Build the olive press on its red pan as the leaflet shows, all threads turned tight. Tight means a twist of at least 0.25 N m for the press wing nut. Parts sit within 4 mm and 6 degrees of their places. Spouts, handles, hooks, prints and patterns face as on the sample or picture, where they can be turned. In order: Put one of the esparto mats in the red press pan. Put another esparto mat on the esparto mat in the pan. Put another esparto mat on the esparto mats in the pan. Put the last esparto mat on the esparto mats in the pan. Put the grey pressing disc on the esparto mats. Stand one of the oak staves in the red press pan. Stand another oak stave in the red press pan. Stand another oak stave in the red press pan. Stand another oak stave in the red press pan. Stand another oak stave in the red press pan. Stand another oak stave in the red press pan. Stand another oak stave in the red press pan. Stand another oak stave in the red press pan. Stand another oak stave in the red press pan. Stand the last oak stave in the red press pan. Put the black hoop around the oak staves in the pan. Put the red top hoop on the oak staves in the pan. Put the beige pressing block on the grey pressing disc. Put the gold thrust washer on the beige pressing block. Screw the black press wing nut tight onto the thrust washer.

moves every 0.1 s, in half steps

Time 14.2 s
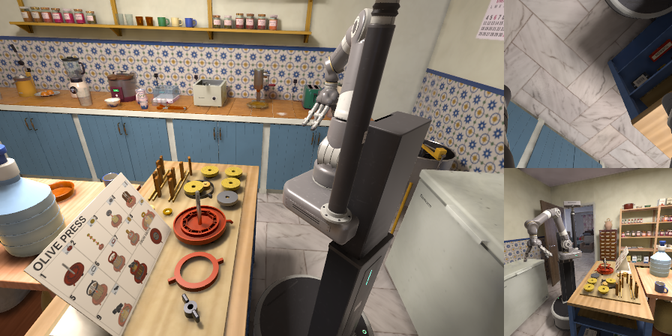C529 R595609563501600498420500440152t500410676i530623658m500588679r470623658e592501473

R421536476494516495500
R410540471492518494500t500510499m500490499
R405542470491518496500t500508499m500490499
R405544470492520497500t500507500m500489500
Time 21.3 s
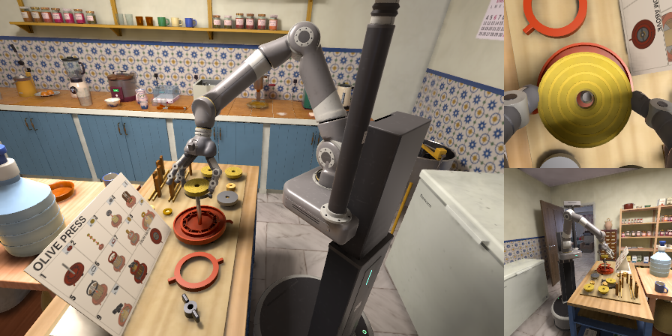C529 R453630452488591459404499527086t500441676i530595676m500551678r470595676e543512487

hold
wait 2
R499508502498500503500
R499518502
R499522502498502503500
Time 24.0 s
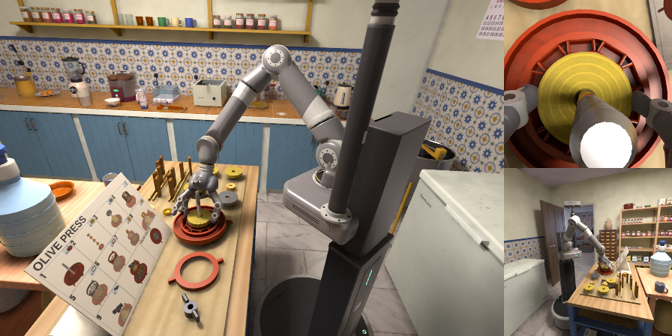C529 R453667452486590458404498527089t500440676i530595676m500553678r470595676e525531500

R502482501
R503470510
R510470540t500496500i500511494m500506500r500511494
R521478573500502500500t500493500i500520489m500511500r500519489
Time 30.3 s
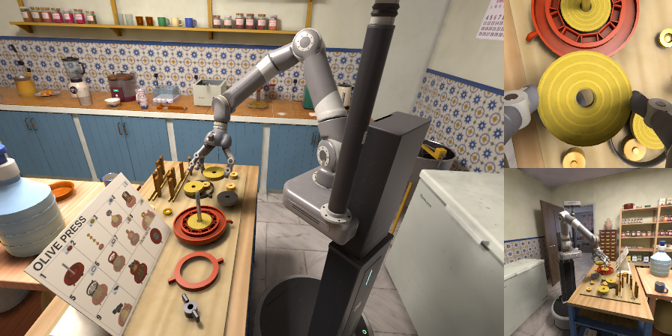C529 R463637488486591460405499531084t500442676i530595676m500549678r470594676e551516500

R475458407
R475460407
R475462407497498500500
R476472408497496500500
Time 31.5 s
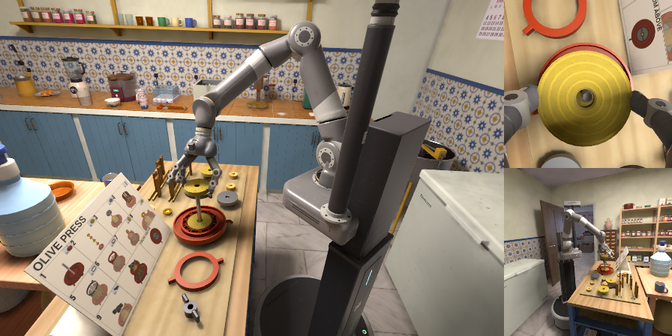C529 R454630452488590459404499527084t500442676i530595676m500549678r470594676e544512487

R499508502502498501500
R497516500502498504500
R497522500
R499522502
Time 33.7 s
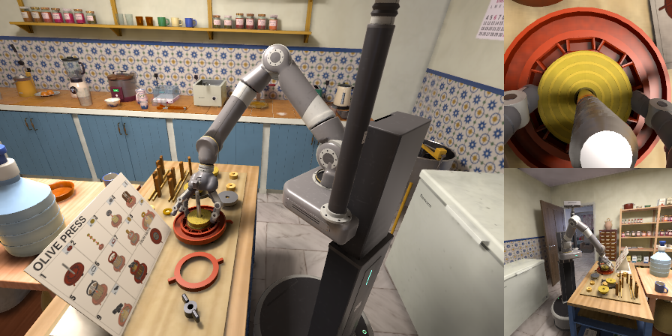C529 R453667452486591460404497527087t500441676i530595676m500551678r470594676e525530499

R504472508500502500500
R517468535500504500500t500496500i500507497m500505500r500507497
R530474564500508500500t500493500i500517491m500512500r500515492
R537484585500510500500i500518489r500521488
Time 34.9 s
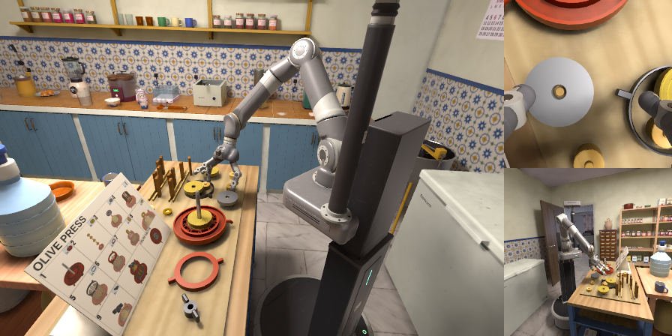C529 R470659503479591463411498546106t500434676i530625657m500564678r470624657e552526513

R488498600500512500500e509528532
R478500601500512500500i500504496e501534533
R469498596500512500500i500505496
R459498592501512498500
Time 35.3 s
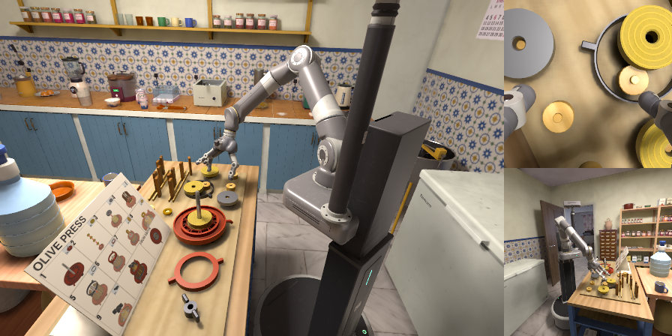C529 R465658525476590465416498554106t500434676i530622660m500564678r470624657e552533519

R455500591501512498500
R453502590500512500500i500501499
R453506587502512501500
R457514582502510501500
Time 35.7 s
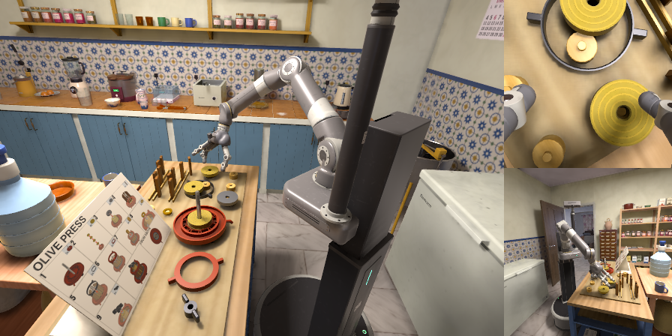C529 R455659545473591467421499562106t500434676i530625657m500564678r470624657e545543525

R462524569502508501500
R477530545502506501500
R490528520502504501500
R496516505
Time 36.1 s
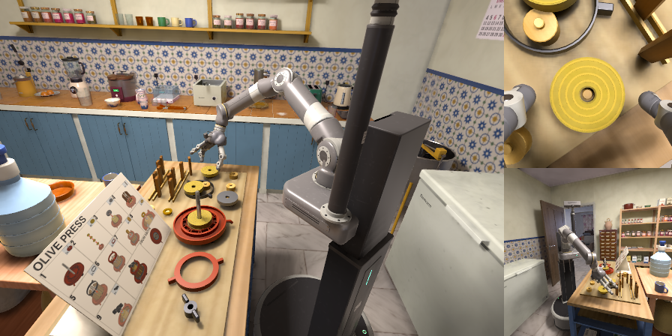C529 R450664556472591468424500565106t500434676i530625657m500564678r470624657e539554528

hold
hold
hold
R500510500
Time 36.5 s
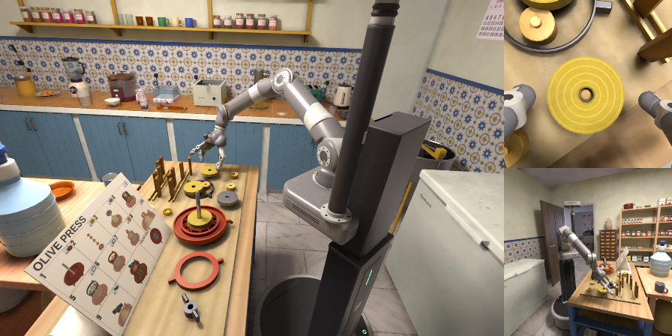C529 R449665556472591469424499565106t500434676i530625657m500564678r470624657e539554529

R500520500
R500528500
R500530500t500504500m500496500
R501528498t500505500
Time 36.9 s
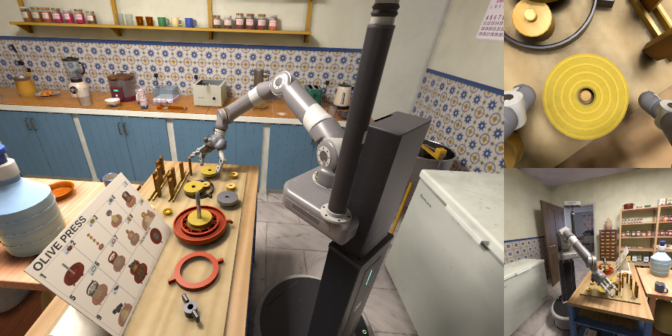C529 R449671556472591469424499565105t500434676i530625657m500563678r470624657e538557530

R501522498m500496500
R500512500t500503500m500495500
Rt500502500
Rt500502500m500495500
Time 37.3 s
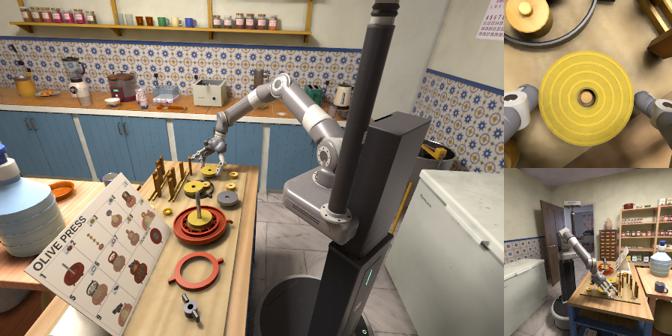C529 R449674556472591469424499565094t500439676i530625657m500557678r470624657e538559530

Rt500503500m500495500
Rt500504500m500495500
Rm500495500
Rt500503500m500495500
Rt500501500i500499501m500497500
Rt500505500i500496503m500491499r500496504
Rt500509500i500493506m500486498r500493506
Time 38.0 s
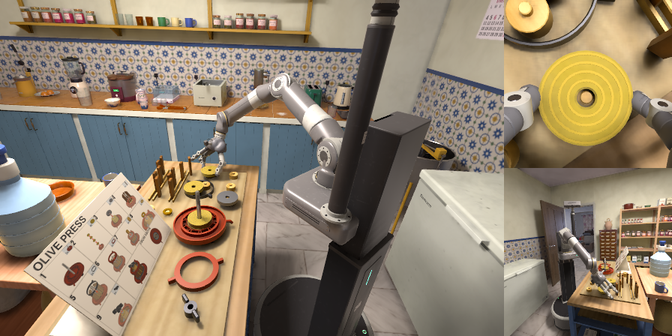C529 R449674556472591469424499565086t500441676i530622659m500551678r470623659e538559530

Rt500510500i500493506m500485498r500493506
R500496500t500512500i500492506m500484499r500492506
R500482500i500492506r500492506
R500464500i500492506r500492506
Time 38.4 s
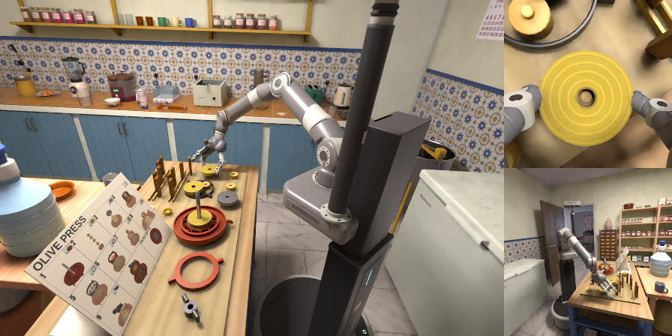C529 R449671556472591469424499565085t500443676i530613666m500551678r470613666e538558530

R500438500i500492505m500483498r500492505
R501416498i500492505r500492505
R502402491i500492505r500493504
R501400478500498500500i500492505r500493504e521444475
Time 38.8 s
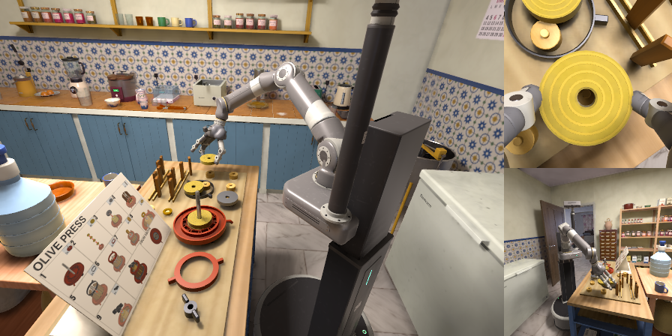C529 R449652555471591469424498565085t500443676i530604672m500551678r470604672e541547526

R501408458498496499500
R504418441498494499500i500497502r500495503
R502436420500494500500
R505456406500494500500
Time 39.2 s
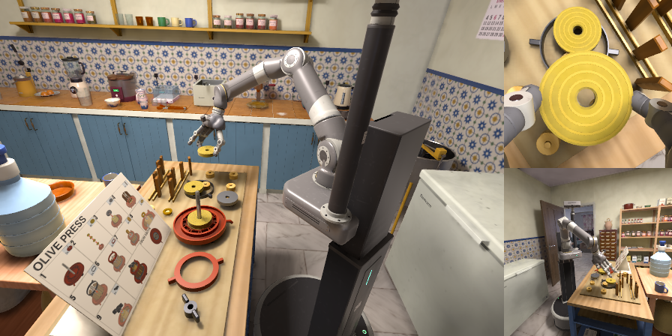C529 R450636540472591469422498562085t500443676i530600675m500551678r470599675e546533517

R505474399498492499500i500501499r500499500
R503484398498492499500
R503488395498492499500
R506490395498492499500i500498500r500498501
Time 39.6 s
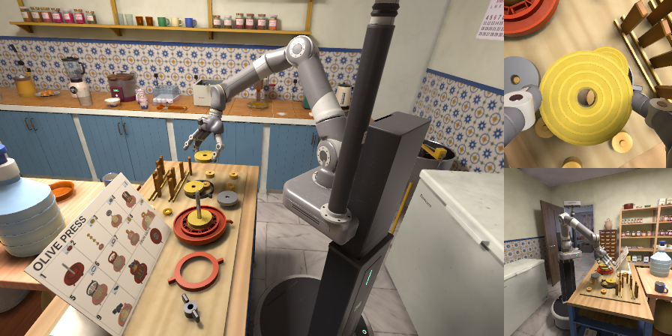C529 R451632516475591467418499558085t500443676i530601674m500551678r470598675e548523507

R506490395497492500500
R505490396497492500500i500496501r500497501
R505488396500492500500i500496502
R505488396500492500500
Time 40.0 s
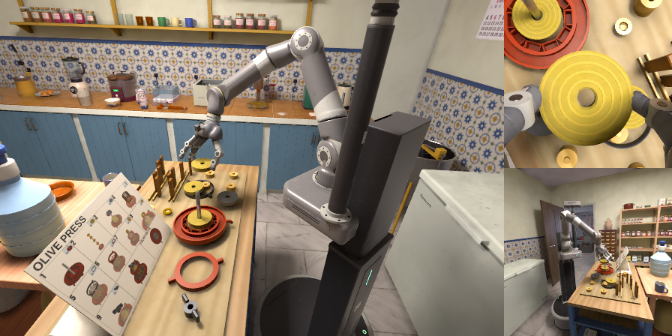C529 R452630493476591465415498553084t500443676i530596675m500551678r470595676e549516498

R505488396498492499500
R505490396498492499500
R505490396500492500500
R505492396500492500500
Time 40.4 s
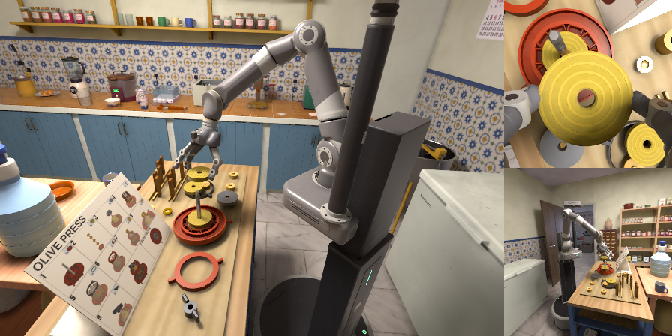C529 R453628470479591464412499548085t500443676i530595676m500551678r470595676e549510488

R504496401498492499500
R504500414498492499500e494494481
R504508438
R503512465499498502500
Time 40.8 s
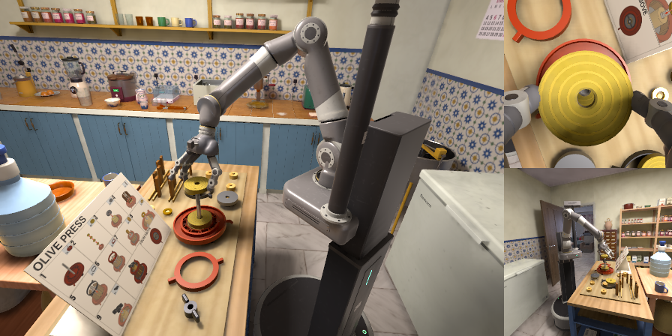C529 R454629453481591463410499544085t500443676i530595676m500551678r470595676e547509483

R501510486
hold
hold
hold
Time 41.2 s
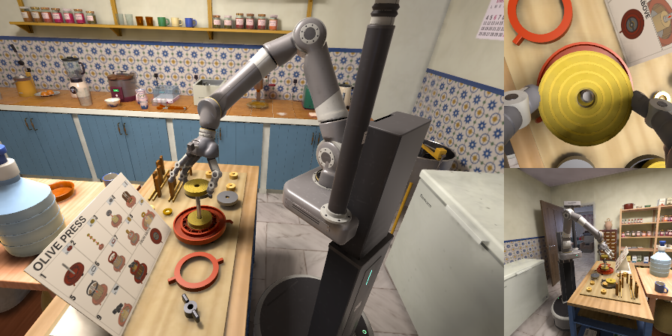C529 R454630452481591462410499543085t500443676i530595676m500551678r470595676e547509483

R500506500502500501500
R499516502
R500520500503500500500
R500522500
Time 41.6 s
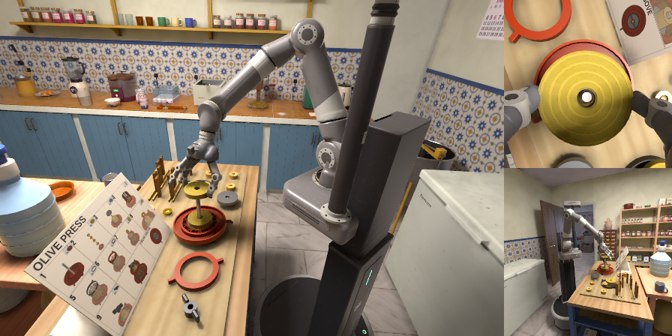C529 R454633452480591463410498543085t500443676i530595676m500551678r470595676e545510483

R500526500
R502532501
R502550501
R500570500
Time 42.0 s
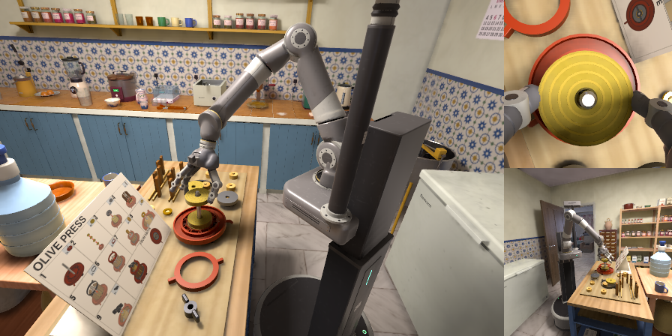C529 R454643452481591464410498543085t500443676i530595676m500551678r470595676e541513487

R500580500
R499580502
R500566500
R502550501
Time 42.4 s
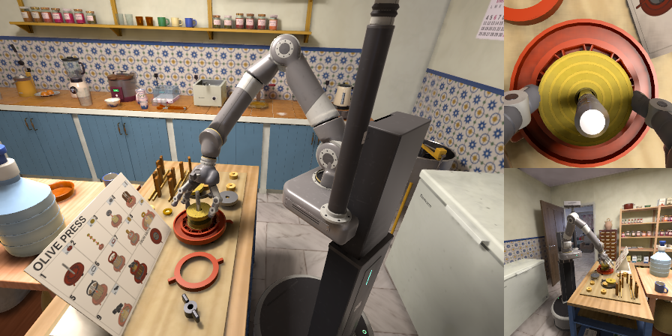C529 R453660452481591464410498543085t500443676i530595676m500551678r470595676e531522493

R502532501
R500520500
R500510500
hold
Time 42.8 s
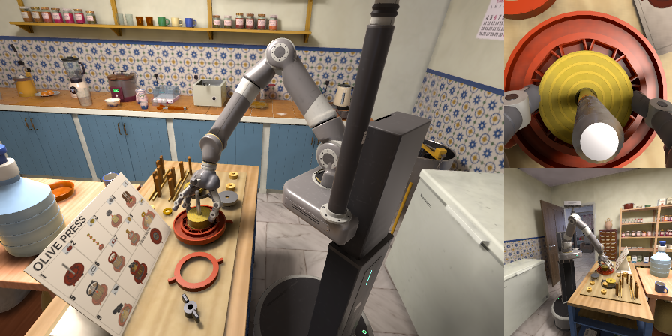C529 R454664452481591464410498543085t500443676i530595676m500551678r470595676e528525494

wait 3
Rt500506500m500492500
R501496498t500499500m500499500
Rt500498500m500501500
R502496501m500502500
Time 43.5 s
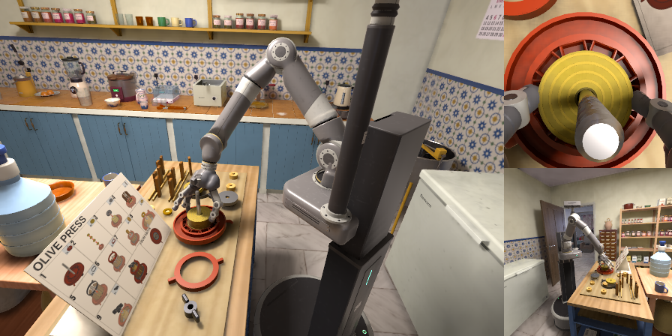C529 R454663452480591464410498543087t500441676i530595676m500552678r470595676e528524494

R500486503t500499500
R500472507500494500500
R501472533504476498500
R501480563510456497500t500493501i500515492m500510500r500514492
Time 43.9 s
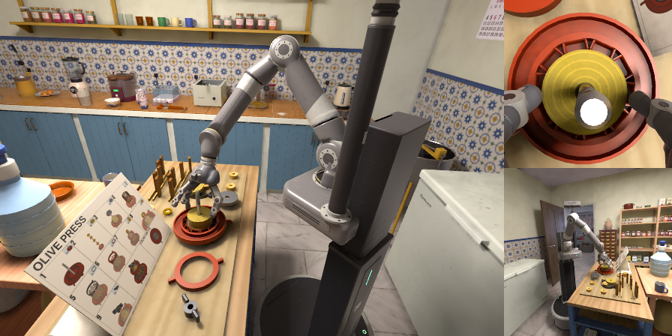C529 R454659455484592464407497536089t500440676i530595676m500553678r470595676e531523494

R502492581512442494500t500492500i500517491m500511500r500517491
R502502588515436494500i500520487r500517490
R499508589515434496500t500498499i500516489r500515490
R495510588516434499500t500501500i500513490r500513490
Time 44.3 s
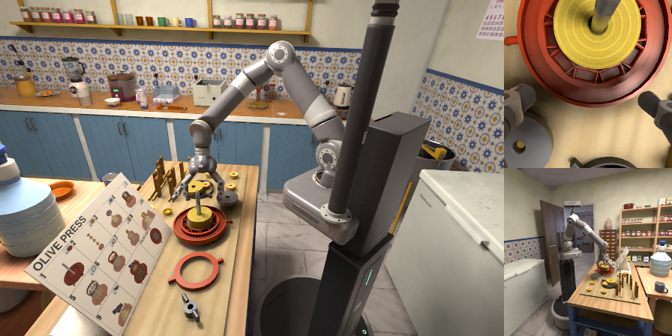C529 R454658471500595469400499496106t500434676i530613666m500563678r470612667e528528500

R489510586517434500500t500501500i500509493r500510492
R479510582516434502500r500506495
R467510578515434504500i500503497
R460510577515436506500
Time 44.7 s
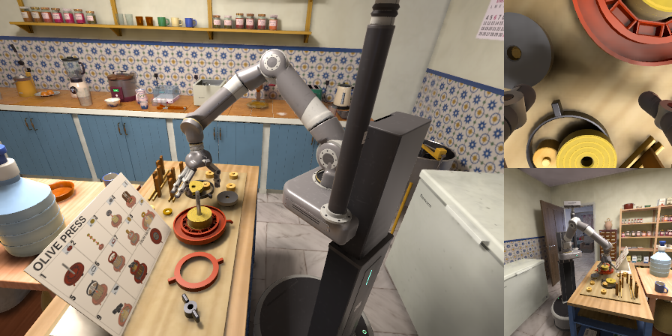C529 R451660490511598483415500447106t500434676i530623658m500564678r470623658e522535502

R455510574516436509500
R450510570514436511500i500503497
R450512565512440511500
R454514558509446512500
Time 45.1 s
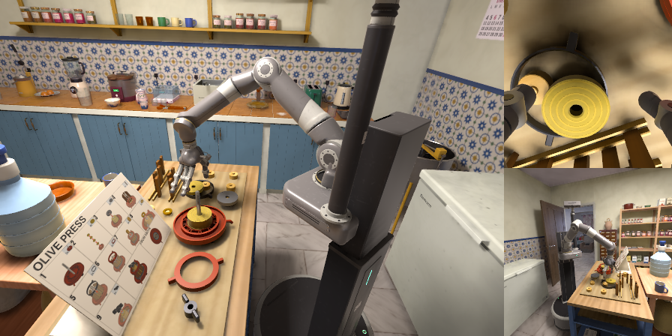C529 R440663508509600499455503411106t500434676i530622659m500564678r470624657e518542504

R468516543507462508500
R481516526504478505500
R490510510502490504500
hold
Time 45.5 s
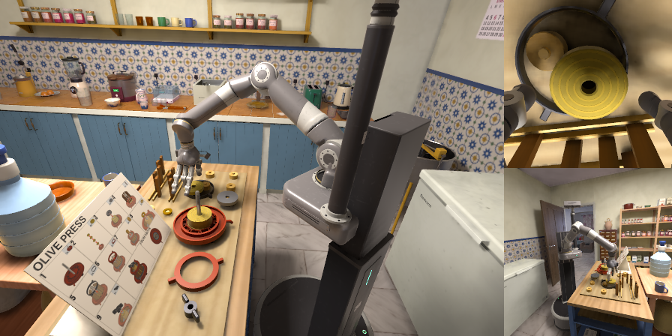C529 R434666515504600503474504404106t500434676i530622659m500564678r470624657e516546506

hold
hold
hold
R503500500504502505500
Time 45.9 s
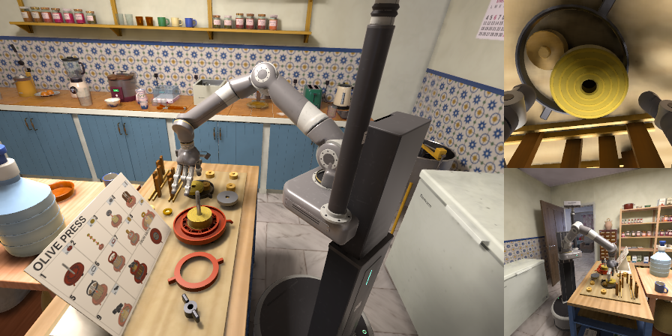C529 R434666515504600503474504404106t500434676i530622659m500564678r470624657e516546506

R504500498509504512500e517480500
R504502498514506518500
R504504495517506525500
R502506494515506521500
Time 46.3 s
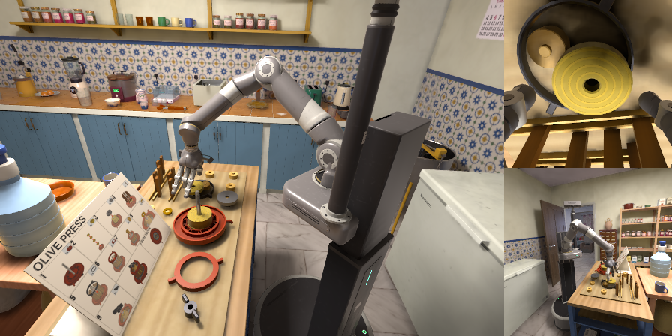C529 R435666515491599513469510406106t500434676i530622659m500564678r470624657e520539504

R502504494509504514500
R501502498504502508500
hold
hold
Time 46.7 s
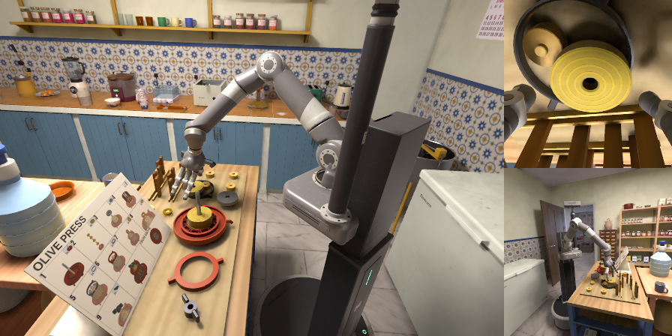C529 R435667514485597518466512407106t500434676i530622659m500564678r470624657e521536501

hold
R497508500496500492500
R496516502491500486500
R496524502486500482500
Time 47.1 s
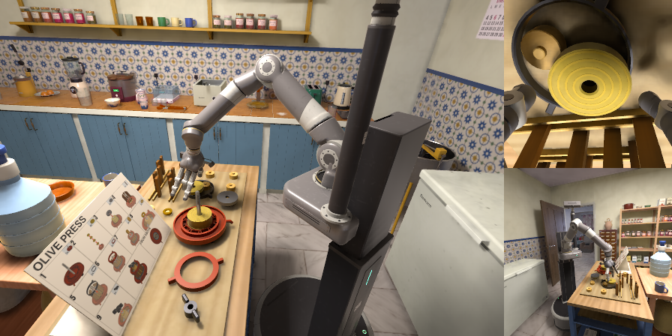C529 R435669514490598514466510406106t500434676i530622659m500564678r470624657e519540503

R498526503485502479500t500504500i500502498m500496500
R499522502486502482500t500505500
R497518500488500486500m500496500
R497510500494500491500i500503497m500495500
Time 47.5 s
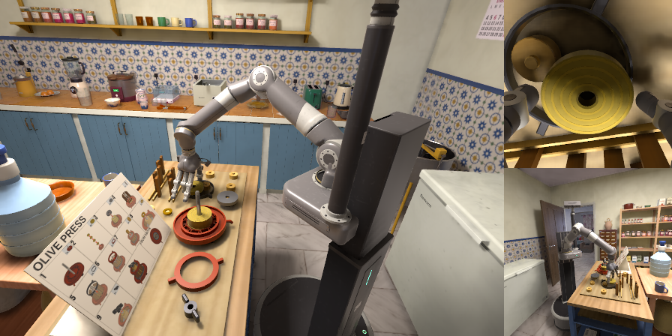C529 R434674515504600504467505406099t500438676i530621660m500560678r470624657e514550507

Rt500502500
Rm500495500
Rt500503500m500495500
Rt500503500m500495500
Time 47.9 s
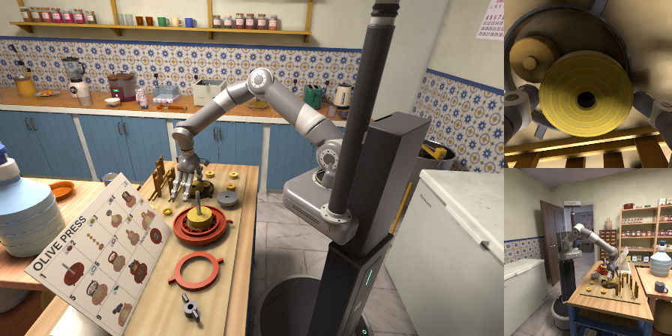C529 R434674515505600503467505406092t500439676i530621660m500555678r470624657e513551507

Rt500504500m500495500
Rm500495500
Rt500503500m500495500
Rt500501500m500497500
Rt500505500i500501499m500491499r500496504
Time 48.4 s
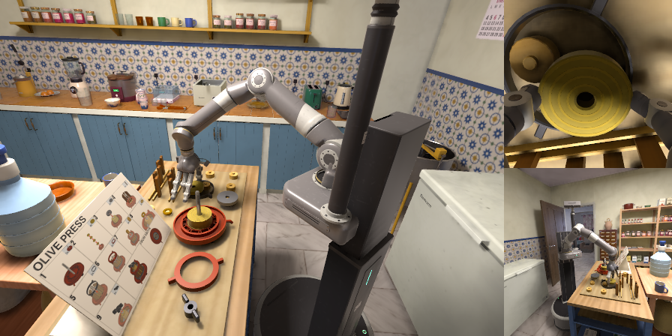C529 R434674515505600503467505406086t500442676i530621661m500551678r470624657e513551507

Rt500509500i500497502m500486499r500493506
Rt500510499i500493505m500485498r500493506
Rt500512499i500493505m500484498r500492506
Ri500496503r500492506
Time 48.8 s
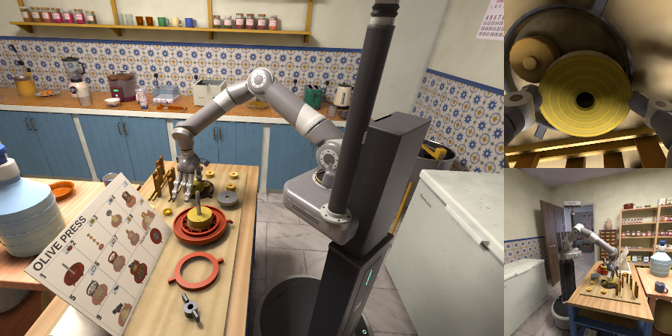C529 R434674515505600503467505406083t500443676i530609670m500550678r470616664e513551507

Ri500499501r500492506
R502498501r500492505
R502490501i500501499r500492505
R500478500
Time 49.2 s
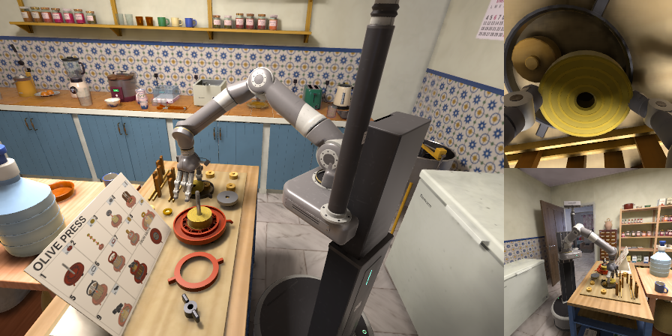C529 R434673515505600503467505406083t500443676i530608670m500550678r470606671e513550507

R500468497r500493504
R502460491i500497502r500494503
R509446474499504502500i500495503
R515434456499506502500r500496502
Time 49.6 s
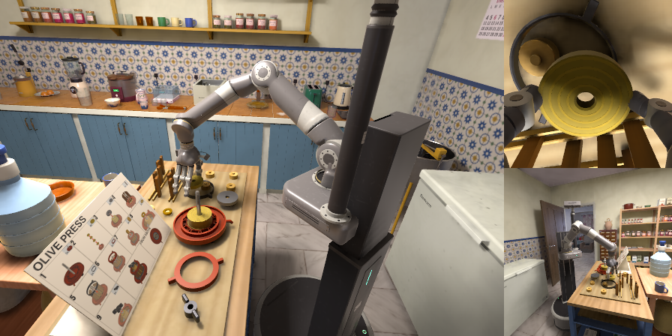C529 R435662511504600503465504406083t500443676i530605672m500550678r470600674e516544505

R519430437499508502500i500498501r500496502
R522434424497510500500i500498501
R525440419497510500500
R526444415497510500500
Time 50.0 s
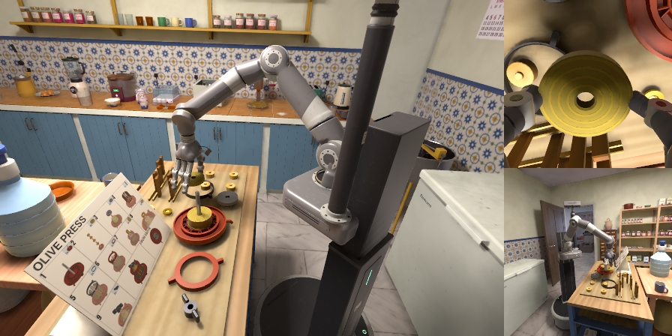C529 R440648494503600502458503409083t500443676i530602673m500550678r470596676e523531497

R527444413497510500500e528454466
R524444413497510500500i500498501r500499500e529456464
R526446415497512500500e527456460
R526446415499512502500e528458459
